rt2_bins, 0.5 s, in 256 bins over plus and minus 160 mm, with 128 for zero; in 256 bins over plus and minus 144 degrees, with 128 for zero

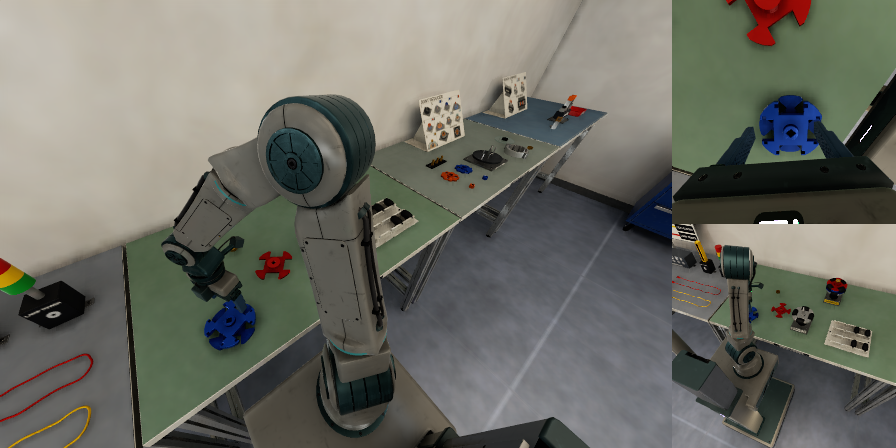R 392 151 87, 1 0 -100, -88 -48 -1, 84. Base. Camera -11 101 634, 58 -44 -68, -60 -80 0

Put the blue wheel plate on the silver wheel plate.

0 113 140 112 128 128 125 60 128 128 128
